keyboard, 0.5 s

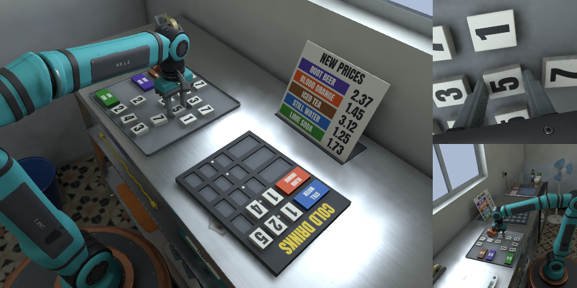R -126 708 874, 0 100 -1, -74 0 -67, 43. Camera 730, 0 70 71, 100 0 0

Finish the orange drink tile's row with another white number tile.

> d2 r29 s3 e1 x10
